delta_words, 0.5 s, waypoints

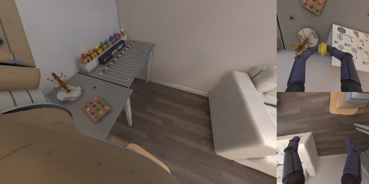R 488 283 -7, 0 100 0, -85 0 53, 126, tips 0 -74 146, 0 74 147. L -516 299 332, 0 100 0, -17 0 -98, 16, tips 0 15 145, 0 -17 146. Base. Head 32 50. Camera 586, 0 77 64, 100 0 0

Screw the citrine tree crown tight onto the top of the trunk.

R right 0 tipaway 0 L left 26 down 13 away 98 cw 3 close 15t500482492i500528486 B500500500 E499500
